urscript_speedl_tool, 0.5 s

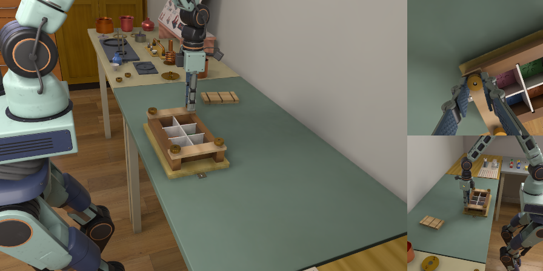R -15 476 1001, -1 100 -1, 24 0 -97, 24. Base. Camera 564, 3 51 86, 100 -6 0

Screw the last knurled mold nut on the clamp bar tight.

speedl(in_tool([0.000, 0.001, 0.000, -0.01, 0.00, 2.09]), a=5)
rq_move(255)
set_base([0.000, 0.000, 0.000])
